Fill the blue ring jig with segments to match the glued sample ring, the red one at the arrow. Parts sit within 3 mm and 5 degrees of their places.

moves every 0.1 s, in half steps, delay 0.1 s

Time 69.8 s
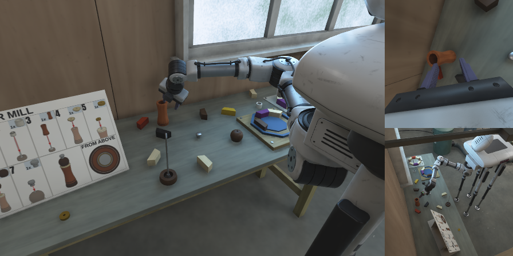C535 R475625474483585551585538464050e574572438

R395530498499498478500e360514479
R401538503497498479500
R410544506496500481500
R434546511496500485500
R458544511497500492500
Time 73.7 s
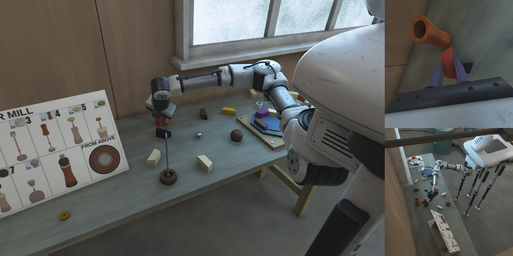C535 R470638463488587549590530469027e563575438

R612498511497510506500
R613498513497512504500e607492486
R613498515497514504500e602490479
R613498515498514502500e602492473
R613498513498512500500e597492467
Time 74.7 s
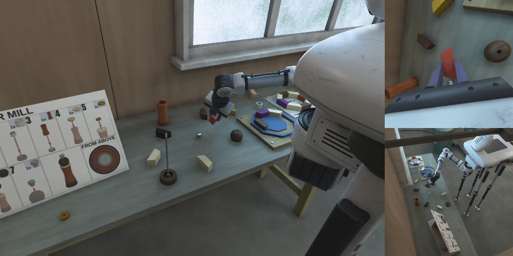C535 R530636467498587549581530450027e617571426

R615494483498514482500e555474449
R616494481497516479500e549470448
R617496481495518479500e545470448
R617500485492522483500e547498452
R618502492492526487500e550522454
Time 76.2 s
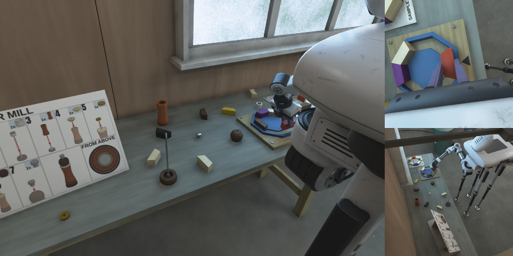C535 R607641464540589521546500411027e648569393

hold
R496510497
R497520496
R497524496500498500500
R498522498
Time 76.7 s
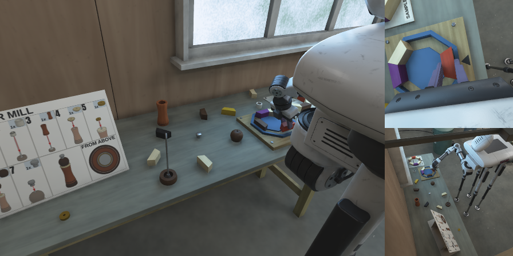C535 R606643463540589521546500411027e648570393

R500518500
R500514502
R500510500
R500508500
hold
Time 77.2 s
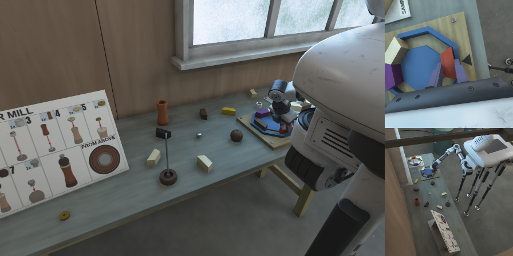C535 R606647463540589521546500411027e649573394

hold
hold
R500500500500500500523
hold
hold
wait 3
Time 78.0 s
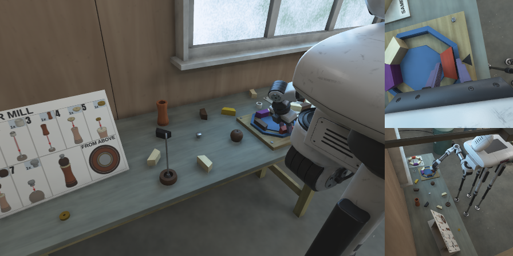C535 R606648463540589521546500411042e649573394

hold
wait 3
R490478497
R475456493502498500500
R445452489504492499500e484472514
R419466487506486497500e471472533
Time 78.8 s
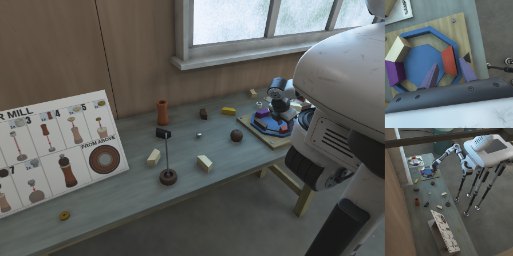C535 R604643462540589522547501412050e648571394

R399482487508482497500
R389494487508480497500
R385502487508480499500
R383504484508480501500e443502567
R384502480508480503500e441500563
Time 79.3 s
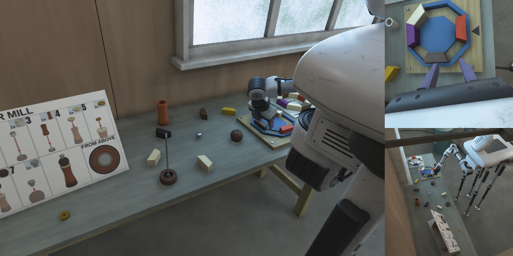C535 R578638458538586534560505420050e638568407

R384500478507480505500e436502560
R386498477507480507500e430508557
R387496473505480507500e426506555
R387492469503482506500e420504552
R388494465499482506500e413506549
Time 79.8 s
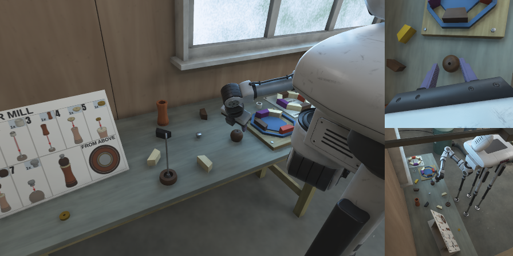C535 R548638452527585546573513433050e620568423

R388496465496482503500e411504545
R388498465494484503500
R388500465492484501500
R390502465492482499500
R390504463490482497500e392506522
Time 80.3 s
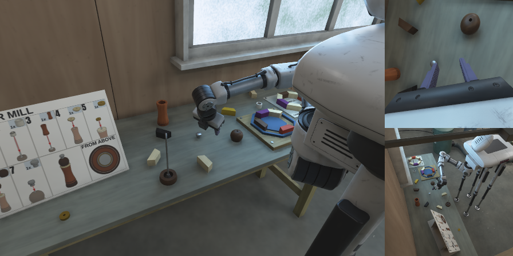C535 R518637443518587546582513444050e594570435

R390506461488482496500
R390504459488482496500
R393502455488482496500
R396498450490482497500e398508494
R400496444490482499500e403502487
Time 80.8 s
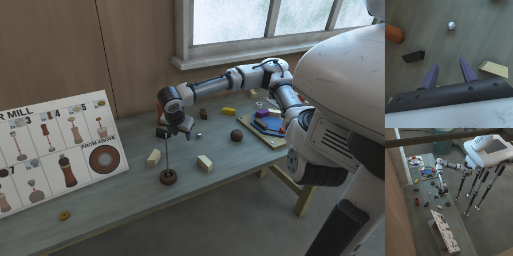C535 R489638432514591540591504458050e565574438

R407494439492482499500e408502482
R416496436494482499500e418508481
R438508451496486499500e436512483
R462520471498492500500e459512488
R483518488498496500500
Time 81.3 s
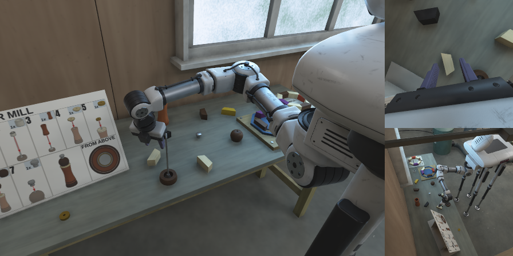C535 R467638417510593535596500472050e542575433

hold
R500500500
R500500500
R500504500
R503518504500500502500
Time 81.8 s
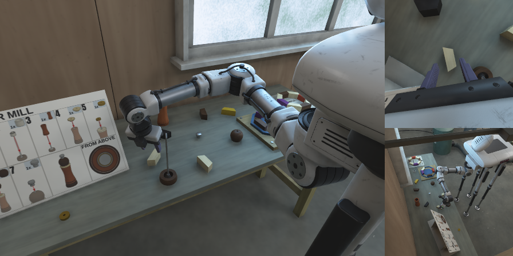C535 R465640415510593535596500474050e540577433

R505534507
R507544509
R505546509
R503538506
R501526504
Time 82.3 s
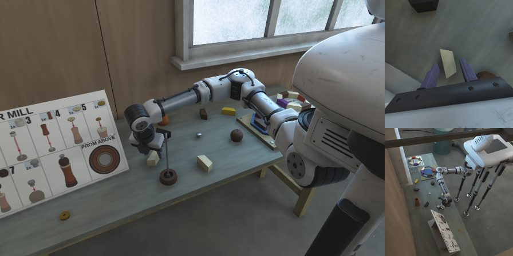C535 R466650417509593534596500474050e541581434

R502514502
hold
hold
R498500500500500500460
R498500500500500500460
R500500500500500500460
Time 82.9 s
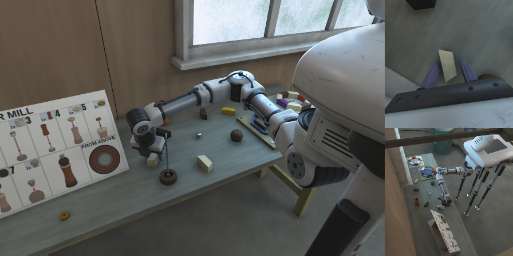C535 R466652418509593534596500474050e541584434

hold
R500500500500500500460
R500500500500500500468
hold
hold
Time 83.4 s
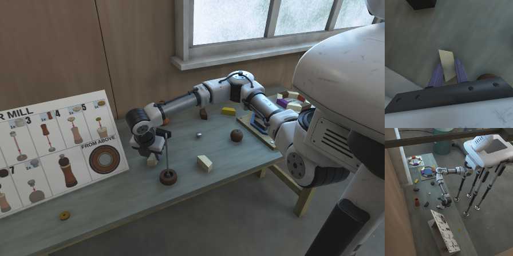C535 R466652418509593534596500474027e541584434

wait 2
R500476498e500482498
R504454501502500502500e508468499
R521452521504498503500
R542466546508498501500
R562480567508500501500
R577490577508500501500e595482517
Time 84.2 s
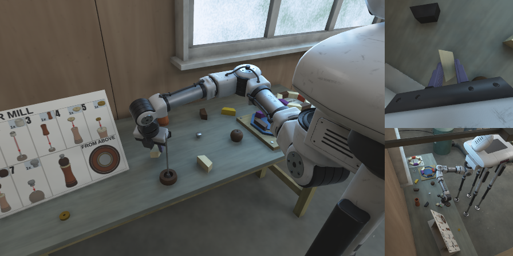C535 R470644422507592537597503475027e547578435

R586494578508500501500e601482512
R589494572506502499500e600482505
R592492569504504499500e599484499
R594490567502504498500
R598490564501504496500
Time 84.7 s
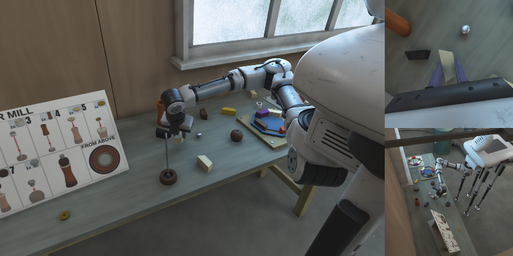C535 R492642442507590543596505474027e574573438

R599490560501504496500
R599488558501504496500e598484475
R600488556500504498500e595484468
R600488552498504498500e596488464
R602490550e592496460
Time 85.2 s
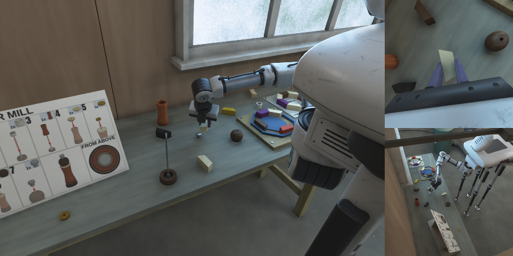C535 R518639458511590543596503471027e600570433

R604490550e591496454
R605490548498500500500e587498449
R603488546496500499500e580498448
R603490546496500499500e569502449
R605490546494500499500e561502450
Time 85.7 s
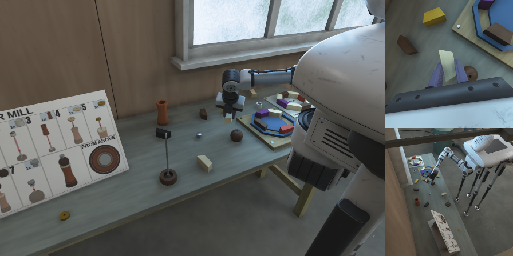C535 R545636471511591541595502470027e623570421

R603492548494502499500e555504453
R601494548494502501500e546506458
R595500543494500501500e537510465
R576510534496500499500e528510473
R551518523496500499500
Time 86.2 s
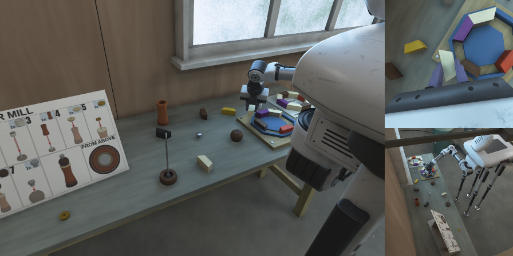C535 R572634483511593536595501469027e637571409

R527514512
R509506505
hold
hold
R496508497
